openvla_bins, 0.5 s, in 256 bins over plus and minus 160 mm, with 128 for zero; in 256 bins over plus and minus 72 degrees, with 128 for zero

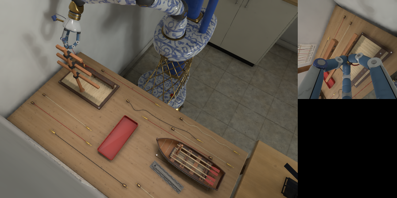R -434 -285 1121, -38 82 42, 40 -27 88, 6, tips 0 -9 145, 11 4 144, -12 5 144. Base. Camera 1152, 6 -47 -88

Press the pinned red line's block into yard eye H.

123 135 127 128 128 128 0 128 128 128 128 128 128 128 128 128 128 128 128
